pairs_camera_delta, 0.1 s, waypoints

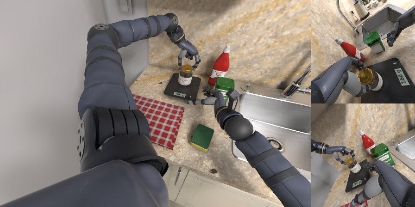R 180 -35 591, -68 -23 70, 70 -50 51, 96, tips 15 -12 123, 21 106 124, 4 106 125, -13 107 122, -28 104 102. L 162 -190 714, -1 71 70, -100 -5 4, 50, tips 14 -15 124, 24 -81 125, 7 -80 125, -10 -42 57, -22 -41 51. Camera 490, 0 -71 -70

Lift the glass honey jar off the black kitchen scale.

R: position x=-1 y=+0 z=-1 rotation rx=+0.1 ry=+0.0 rz=+0.0 | L: position x=+0 y=-7 z=-21 rotation rx=+0.1 ry=-0.1 rz=-0.4 grip=-15 thumb thumb_x=+6 thumb_y=-53 thumb_z=-22 index index_x=-3 index_y=+31 index_z=-8 middle middle_x=-1 middle_y=+28 middle_z=-10 ring ring_x=+0 ring_y=-1 ring_z=-1 little little_x=+0 little_y=-1 little_z=-1
